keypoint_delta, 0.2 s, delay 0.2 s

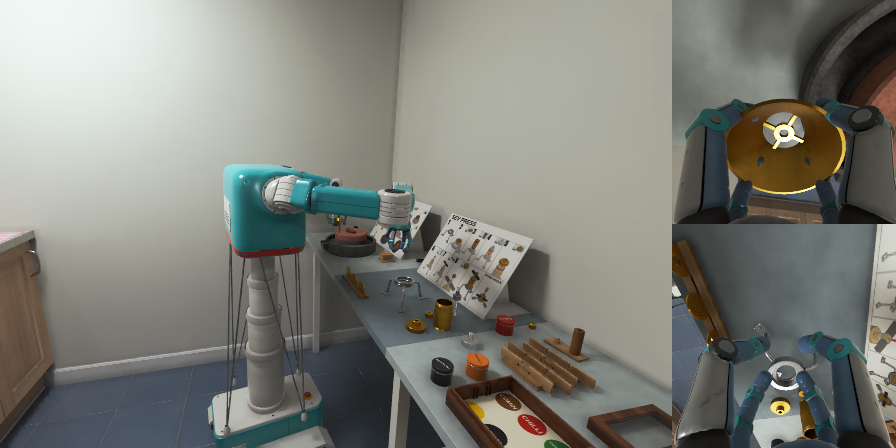R 244 368 1165, 0 100 -1, 77 0 -64, 40, tips 0 -27 123, 27 0 123, 0 27 123, -27 0 123. L 11 420 1784, 1 100 0, 95 -1 -30, 71, tips 0 47 123, 38 0 122, 0 -37 122, -37 0 122. Base. Camera 532, 1 23 97, 100 -2 0

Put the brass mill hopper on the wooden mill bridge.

R500500500503500497496501503t500500500i500500500m500500500r499500500 L539440431487500510512500490t500492500i488500498m500512498r513500498 B500500500
